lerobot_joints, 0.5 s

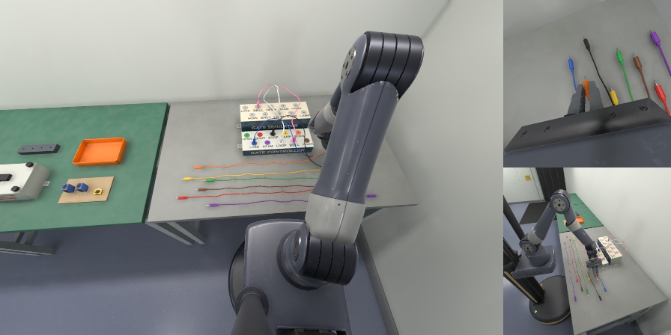R joints 10 50 98 -66 42 -51, 482 -214 71, 6 -63 -77, -100 -9 0, 11. Torso joints 531. Base. Camera 8 155 740, 50 1 -87, 3 -100 0
{"j1.pos": 10.2, "j2.pos": 49.9, "j3.pos": 97.6, "j4.pos": -66.0, "j5.pos": 41.9, "j6.pos": -50.5, "grip.pos": 10, "t1.pos": 531.2, "forward.pos": 0.0, "left.pos": 0.0, "turn_left.pos": 0.0}

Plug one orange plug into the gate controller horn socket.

{"j1.pos": 12.0, "j2.pos": 42.1, "j3.pos": 93.5, "j4.pos": -25.8, "j5.pos": 41.8, "j6.pos": -87.6, "grip.pos": 0, "t1.pos": 531.2, "forward.pos": -0.2, "left.pos": 0.0, "turn_left.pos": 0.0}
